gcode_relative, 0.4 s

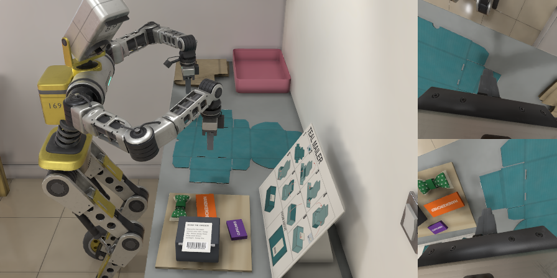R 470 -231 148, 0 0 -100, 8 100 0, 0. L 393 220 133, 0 0 -100, -9 100 0, 0. Base. Camera 424 -1550 1001, 3 85 -53, 100 -3 0

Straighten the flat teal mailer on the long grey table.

T1 G91 G1 X0.0 Y0.0 Z0.0 A0.0 B0.0 C0.0 S0.5
M100 (base) 10.7 0.0 0.9
